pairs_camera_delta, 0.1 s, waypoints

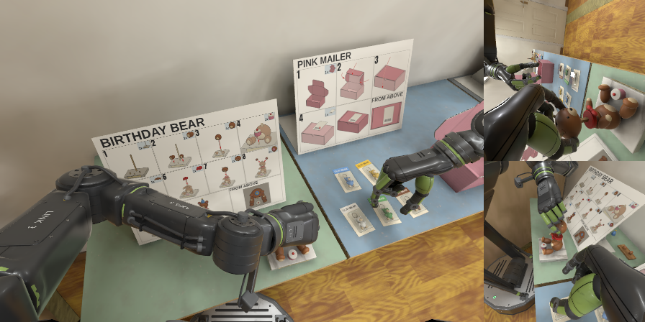R 323 97 504, -10 87 48, -97 -20 16, 28, tips 15 17 125, 15 77 125, 7 43 74, -10 41 66, -21 39 59. L 111 130 519, 7 -4 100, -100 -6 7, 31, tips 16 -17 124, 15 -79 125, 6 -45 63, -10 -43 56, -22 -42 51. Base. Head 0 53. Camera 627, 0 -60 -80

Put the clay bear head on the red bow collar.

R: position x=+0 y=+0 z=+0 grip=+1 thumb thumb_x=+0 thumb_y=+0 thumb_z=+0 index index_x=+0 index_y=+1 index_z=+0 middle middle_x=+0 middle_y=+0 middle_z=+0 ring ring_x=+0 ring_y=+0 ring_z=-1 little little_x=+0 little_y=+0 little_z=+0 | L: position x=+0 y=+9 z=+12 rotation rx=+0.0 ry=+0.1 rz=+0.0 grip=-15 thumb thumb_x=+1 thumb_y=-15 thumb_z=-2 index index_x=+1 index_y=+15 index_z=-2 middle middle_x=+0 middle_y=+1 middle_z=+1 ring ring_x=+0 ring_y=+1 ring_z=+0 little little_x=+0 little_y=+0 little_z=+0 | base forward=+0 left=+0 turn_left=+0.0 | head pan=+0.5 tilt=+0.1
